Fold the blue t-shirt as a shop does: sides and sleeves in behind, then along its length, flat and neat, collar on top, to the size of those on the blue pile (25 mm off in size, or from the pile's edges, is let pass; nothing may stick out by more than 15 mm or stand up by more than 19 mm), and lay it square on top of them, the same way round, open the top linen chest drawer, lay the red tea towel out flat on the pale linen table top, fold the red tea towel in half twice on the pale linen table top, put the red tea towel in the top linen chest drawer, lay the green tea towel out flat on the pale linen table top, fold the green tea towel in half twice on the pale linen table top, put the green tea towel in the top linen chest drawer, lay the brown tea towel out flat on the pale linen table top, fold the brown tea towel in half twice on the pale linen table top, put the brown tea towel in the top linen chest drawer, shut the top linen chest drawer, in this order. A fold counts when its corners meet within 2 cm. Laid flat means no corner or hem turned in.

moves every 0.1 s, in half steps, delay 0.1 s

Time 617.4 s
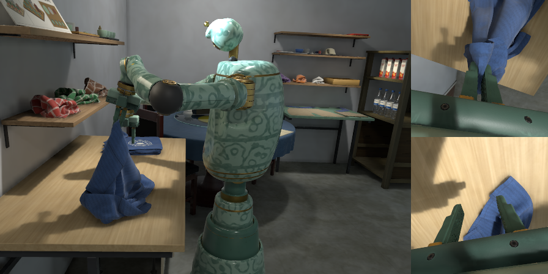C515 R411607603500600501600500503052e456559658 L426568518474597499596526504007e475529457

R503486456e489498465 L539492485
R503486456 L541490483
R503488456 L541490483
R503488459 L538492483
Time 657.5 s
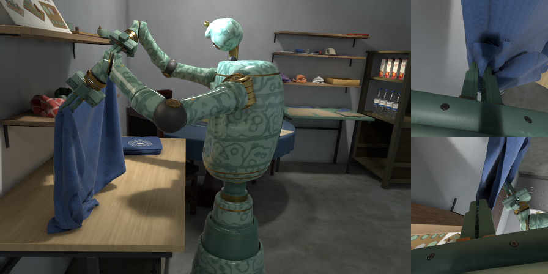C515 R399513578454555430586548482002e455524667 L387556498431573498573569503007e477544457

R509582534508498494500 L515568528500500489500
R511576535506498494500 L519564529498500487500
R518574536504498493500 L528562529500500486500
R526574539504498493500 L538560530502500486500
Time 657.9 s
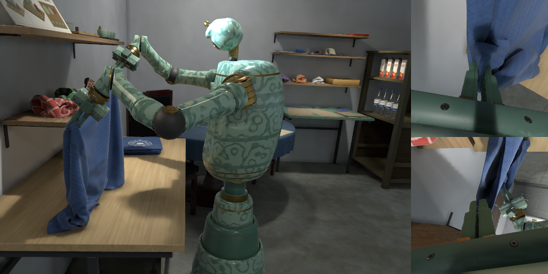C515 R401531585457560432588545484002e459533676 L391570504438578497578562503007e476548459

R532570539506498494500e532526544 L546556530501500487500
R536568540506498494500 L553556531500500486500
R541568541506498494500 L557552532500500486500
R542570543506498494500 L562554534500500486500
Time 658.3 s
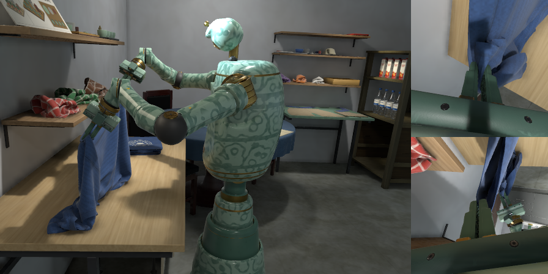C515 R409546594460564434590542487002e467539686 L402582511446584498584554503007e478552459

R544566541504498493500 L563552532500500486500
R546566541505498491500 L565552534501500484500
R546566541506498494500 L563550532501500484500
R546566541506498494500 L562550534500500486500
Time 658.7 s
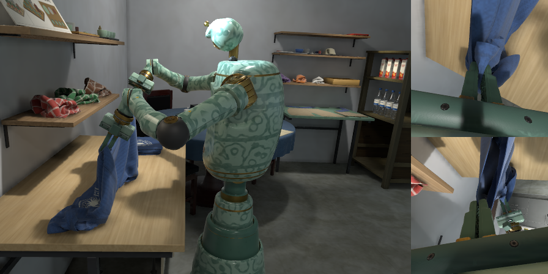C515 R418560603464567436592539489002e477544695 L415593518455589498589545504007e479555459

R545566540504500493500 L560550532500500486500
R542566540504500493500 L557550532500500486500
R541568539506498494500 L555550533501500487500
R541570539507498493500 L555550533501502487500
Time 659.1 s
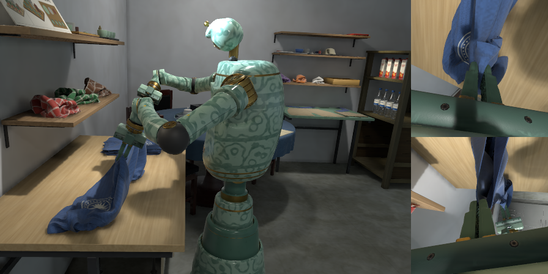C515 R427574611467571438593535491002e489546702 L428604525463593498593537504007e479560461

R544570541505498491500 L555550533501500487500
R545570543504498493500 L558550535501500487500
R548570543504498493500 L559552537501500487500
R546570541506498494500 L558550535500500489500
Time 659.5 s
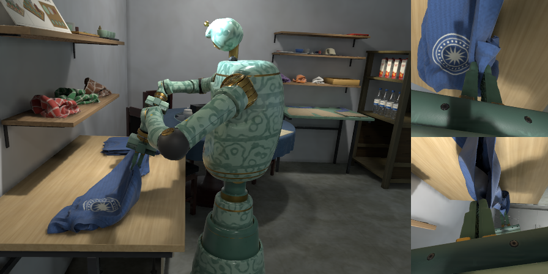C515 R436590620472575440595530493002e500546707 L440615532472596499596528504007e479565465

R545570540506498494500 L558548535500500489500
R545570540505498491500 L558548535501500487500
R546570538505498491500 L555548533501500487500
R545568537504498493500 L552546530501500487500
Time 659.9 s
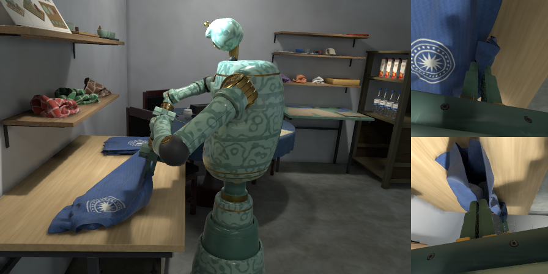C515 R446605629476578442597526495002e508543710 L451625540480598500598520504007e479572470

R540566533506500494500 L545542526500500489500
R536566532506500494500 L539538523500500489500
R533566526505498491500 L532534519501500487500e509526520
R529562522504498493500 L527532515501500487500
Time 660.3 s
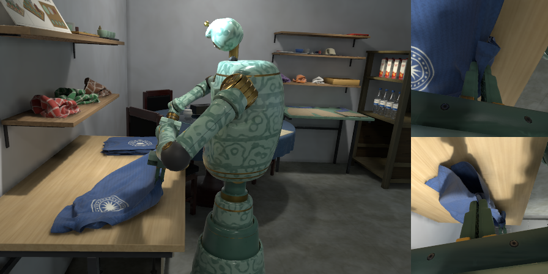C515 R454619635481581444598521497002e512543711 L460634545488599500599512504007e481578474

R525560518 L520528511
R520556516501500499500 L513524510
R519556515 L512522508
R517554514 L510520507
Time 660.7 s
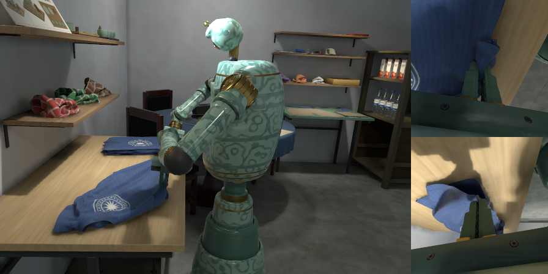C515 R459631639482582445598520498002e512546710 L463639547491600500600509504006e482581476

R514552511 L507518504
R512546508 L504514501
R507528504 L501508501
R503510503
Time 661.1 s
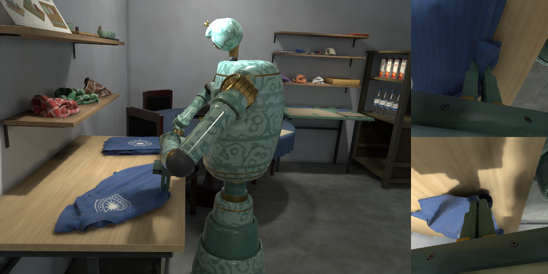C515 R461641640482581445598520498002e512551709 L464642548491600500600509504006e484583477

hold
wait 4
R499500501
hold
hold
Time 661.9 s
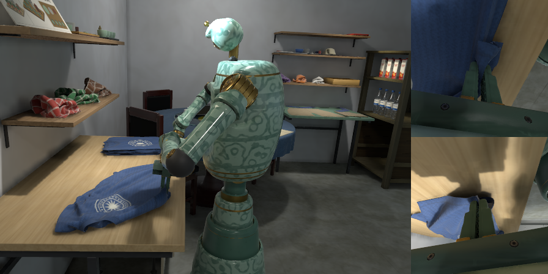C515 R461641640482582445598520498002e512551709 L464642548491600500600509504006e484583477

hold
R501498501500500500510 L501500499500500500506
R501498501500500500507
hold
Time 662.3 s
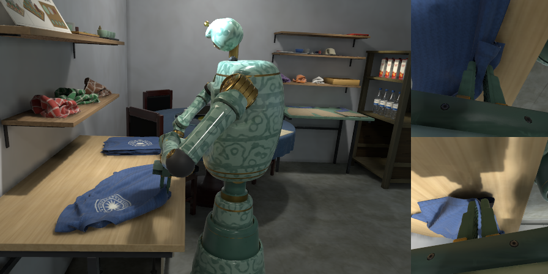C515 R461641641482582445598520498008e512551709 L464643547491600500600509504013e484583477

hold
hold
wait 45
R500500500500500500509 L500500500500500500512
hold
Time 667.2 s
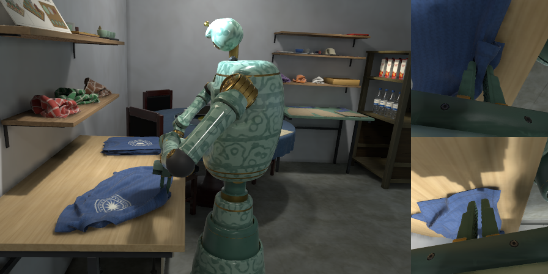C515 R461641641483582445598520498008e512551709 L464643547491600500600509504013e484583477

hold
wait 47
R501496501 L500490500
R503490508 L497474500
R506480517 L494456500
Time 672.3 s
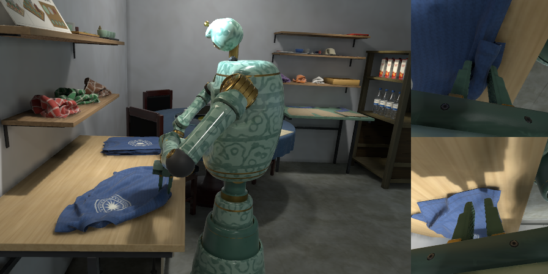C515 R461641641483582445598519498017e512550710 L464641548491600500600509504025e483582477

R508472524 L493442502
R509466525 L489434495499500499504
R509460522 L485434483500500497500
R505460518504500498505 L481438468501500496508
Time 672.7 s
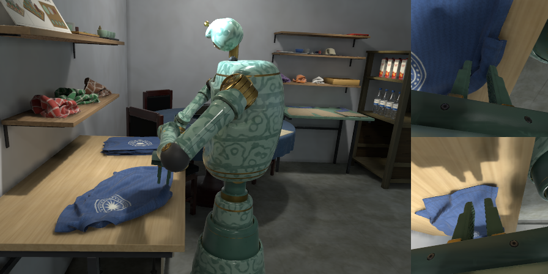C515 R463634646482582445598519498017e516542712 L462629547492600500600508504029e477575475

R500460511511500497500 L475440451500500494500
R493462504515500495505 L470444436500500494503
R484464502518500492500 L468446423500500494500
R477466501521500492505 L470448419500500494504
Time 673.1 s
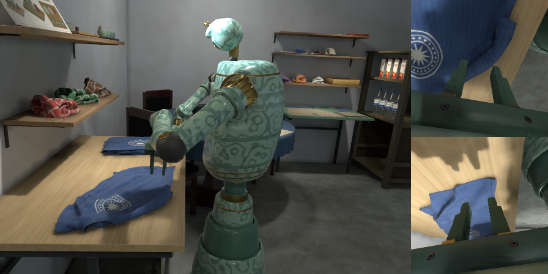C515 R462626648484587452599517499027e516538712 L456616535495600500600505504036e479564464

R472464498522500494500 L471450414500500494500e533456445
R466462498524500492506 L474452414500500494500e537460450
R463460498524500492500 L478452416498500496500
R460456495524500492504 L480452420
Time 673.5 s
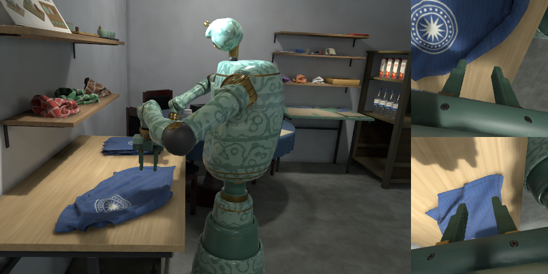C515 R455618648489594468599512501038e511542711 L450606517499600501600501504040e486554453

R462454494524500492500e444524483 L484456427500500497500
R463450492521500492500 L487458430500500497503
R464448491520498494500 L488458431
R466446487518498492500 L490458432499500501500
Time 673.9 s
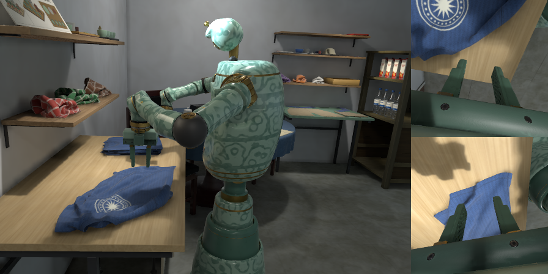C515 R447608647494598483600506503042e499546707 L447597502500600501600500504043e494547446

R467444482518500492500 L491460434
R467440480517500494500 L494464434
R467438477518500495500 L497468436
R474452481514500497500 L500474450
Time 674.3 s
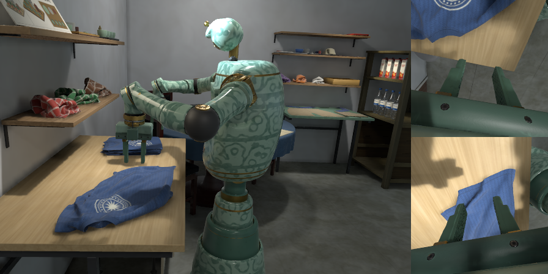C515 R440596643499600495600502504042e485545700 L445589488500600500600500503043e501541441

R487476490507500498500 L499486475
hold
hold
hold
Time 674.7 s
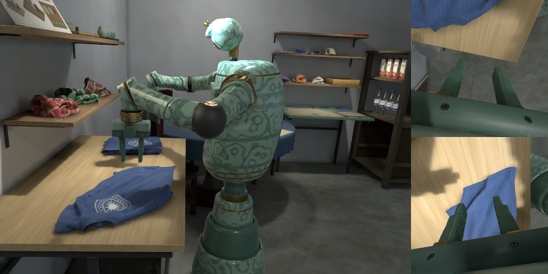C515 R437591641500600500600500504042e481544698 L445586483500600500600500504043e503540441

hold
hold
R501500499 L500500503
hold
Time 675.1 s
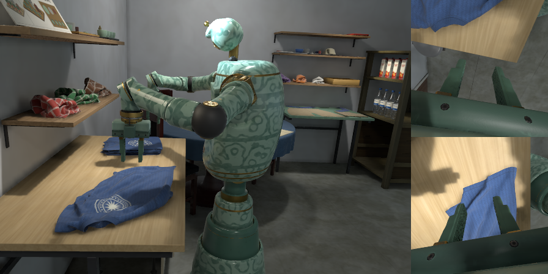C515 R437591641500600500600500504042e481544698 L445586483500600500600500504043e503540441

hold
hold
L515518531500500500504
L526536563500500500509
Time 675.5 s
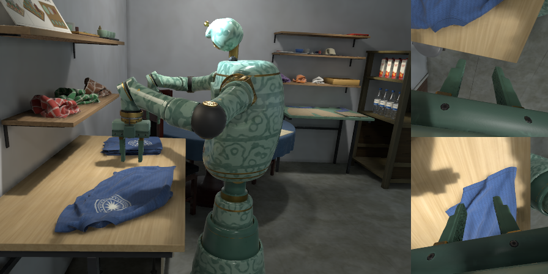C515 R437591641500600500600500504042e481544698 L445587484500600500600500504043e502541441

L532544577
L532544577500500500504
L533544576
L533546576501500499505
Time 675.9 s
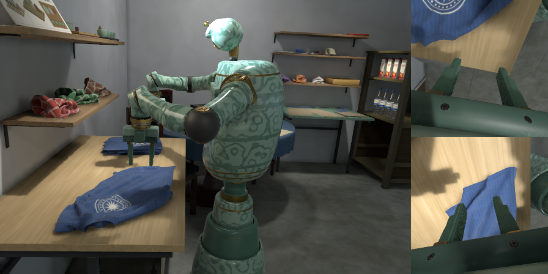C515 R437591641500600500600500504042e481544698 L452596500500600499600500504056e496547445

L532544574
L530544576500500500505
L532544577
L532542574500500500504
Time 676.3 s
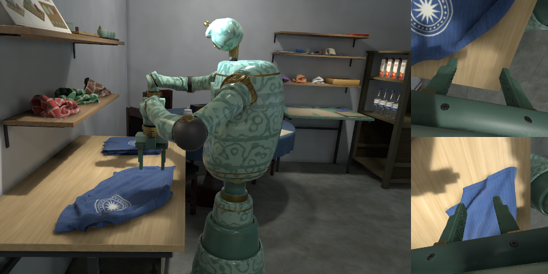C515 R437591641500600500600500504042e481544698 L458606516500600500600500504066e488555452

L532544574e466550548
L530540570e472550550
L520526546e482532533
hold
